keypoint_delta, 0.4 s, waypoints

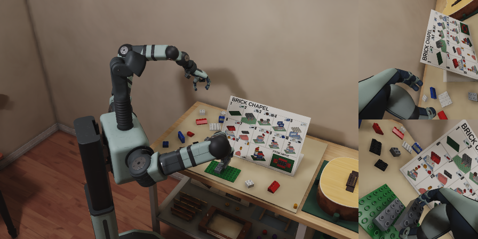R 200 1250 1400, 0 100 0, 49 0 87, 57, tips 13 7 105, 20 77 106, 6 77 105, -8 34 50. L 93 1004 1686, 0 100 0, -96 0 -27, 45, tips 12 -10 104, 20 -68 105, 5 -68 105, -9 -34 55. Base. Camera 1335, -1 58 81, 100 2 0

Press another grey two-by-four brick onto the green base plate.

R508514497507500513494500486t503538490i499480499m500479496r500501497 L500500500t500500500i500500500m500500500r500500500 B500500500
